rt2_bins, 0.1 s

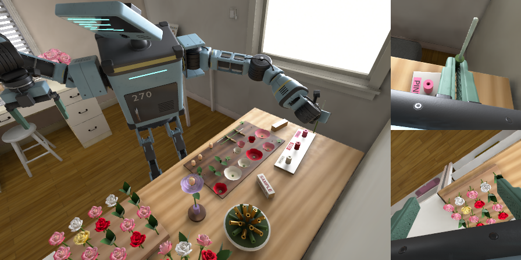R 320 -382 432, 0 0 -100, 0 100 0, 110. L 488 706 189, -29 82 -50, 94 34 1, 4. Base. Camera 1011 -84 780, -74 23 -63, 37 93 -9

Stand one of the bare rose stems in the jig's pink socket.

0 128 128 128 128 128 128 0 123 128 127 129 129 128 255 128 128 128
